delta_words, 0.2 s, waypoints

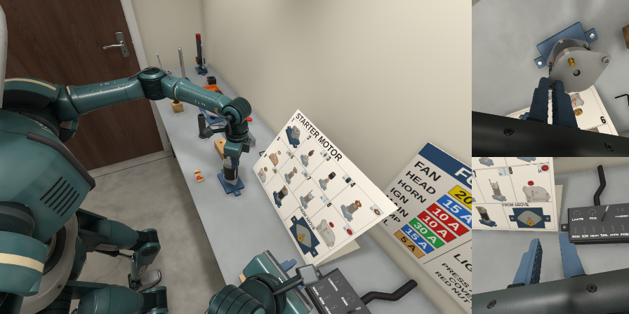R 141 476 135, 63 64 45, 58 1 -81, 24. L 15 528 485, 1 100 0, 28 -1 96, 7. Base. Camera 673, 2 71 70, 100 -3 0

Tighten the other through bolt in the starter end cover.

L right 0 tipaway 0 close 7 B500500500
